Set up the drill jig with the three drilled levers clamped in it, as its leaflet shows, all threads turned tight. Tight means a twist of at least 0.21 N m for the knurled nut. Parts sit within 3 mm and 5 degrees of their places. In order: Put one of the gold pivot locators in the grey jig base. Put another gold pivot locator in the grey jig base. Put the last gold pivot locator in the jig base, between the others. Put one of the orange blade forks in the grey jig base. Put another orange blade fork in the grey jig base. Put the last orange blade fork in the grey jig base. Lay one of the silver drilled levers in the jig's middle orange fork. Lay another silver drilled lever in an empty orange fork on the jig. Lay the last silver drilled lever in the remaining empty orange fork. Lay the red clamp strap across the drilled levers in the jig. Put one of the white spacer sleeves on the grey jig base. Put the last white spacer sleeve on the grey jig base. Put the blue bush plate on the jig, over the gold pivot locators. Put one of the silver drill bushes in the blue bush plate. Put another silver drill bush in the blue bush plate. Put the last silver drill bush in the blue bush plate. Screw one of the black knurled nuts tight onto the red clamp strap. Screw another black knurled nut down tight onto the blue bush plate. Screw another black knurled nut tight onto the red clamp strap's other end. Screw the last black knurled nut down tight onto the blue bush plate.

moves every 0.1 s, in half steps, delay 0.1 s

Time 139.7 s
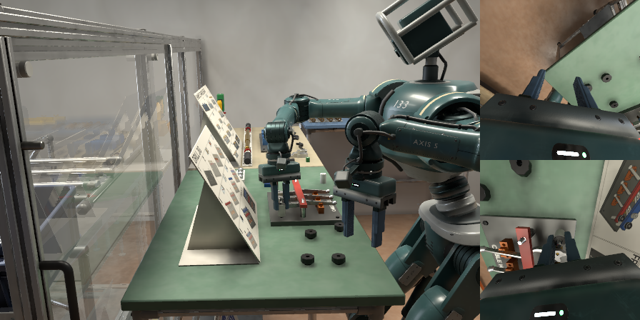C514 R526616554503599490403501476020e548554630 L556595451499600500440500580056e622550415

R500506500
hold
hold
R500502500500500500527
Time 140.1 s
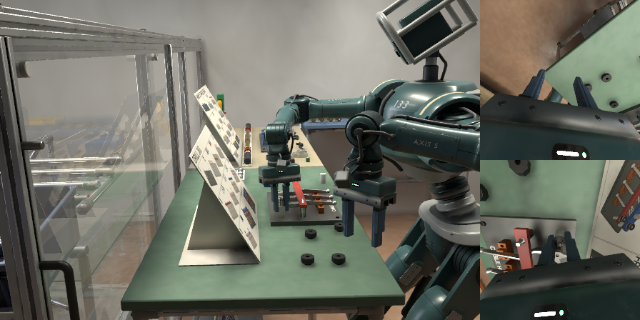C514 R526617554503599490403500476020e548554630 L556595451499600500440500580056e622550415

hold
hold
hold
hold
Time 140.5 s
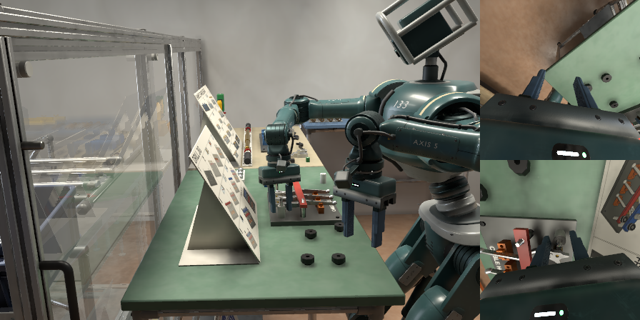C514 R526617554503599490403500476042e548554630 L556595451499600500440500580056e622550415

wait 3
R500498500
R500496500
R500492500
R500484500
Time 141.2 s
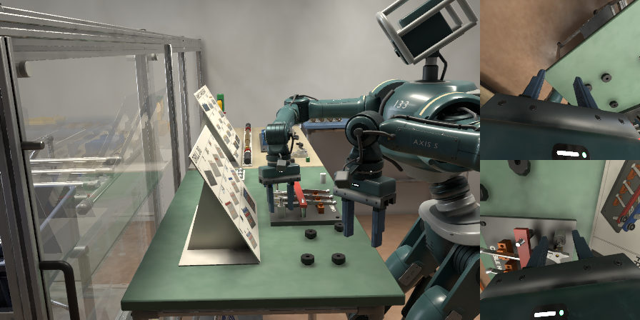C514 R526616554503599490403500476047e548554630 L556595451499600500440500580056e622550415

R501472504500496500500
R503458514501488501500e504472513
R505452534501480501500e511464528
R509454564503478500500e522472554
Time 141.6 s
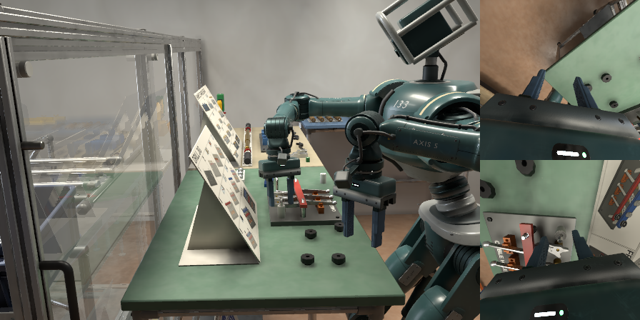C514 R526611555503599490404500473047e548551632 L556595451499600500440500580056e622549415

R515462588504478501500e533480571
R519466601504478501500
R526476605503476500500
R530482607503476500500
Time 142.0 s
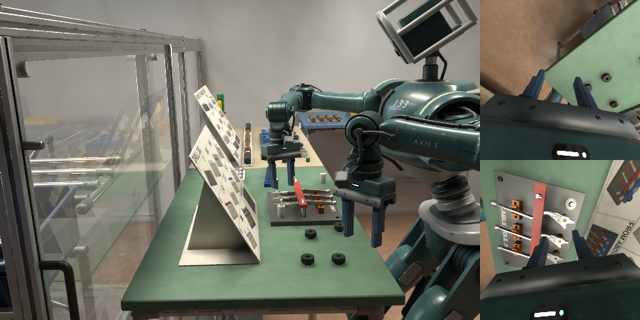C514 R529602572503600493409500458047e554546645 L556595451499600500440500580056e622550415

R536488607504478501500
R540490605504478501500
R545494604503478500500
R548496601501478501500
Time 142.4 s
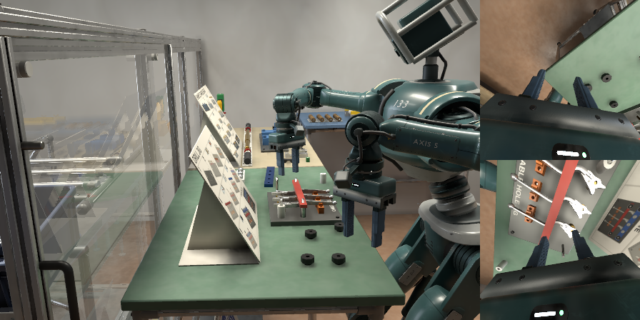C514 R537599594503600495418500443047e569546663 L556595451499600500440500580056e622550415

R553500599504478501500e598506567
R558504597504476501500e605504557
R560506595503476500500
R565508593503478500500
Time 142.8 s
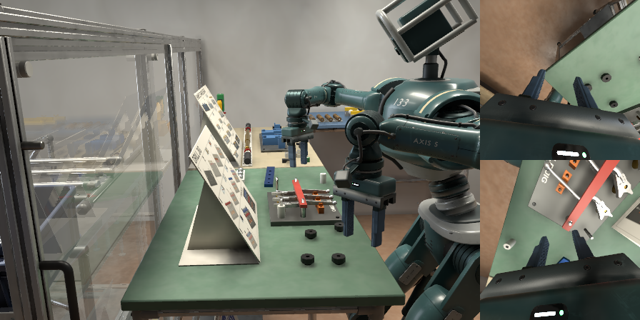C514 R548599614503600496428499430047e589547677 L556595451499600500440500580056e622549415

R565510590504478501500
R566514586504478501500
R564516578503478500500
R557520568503478500500
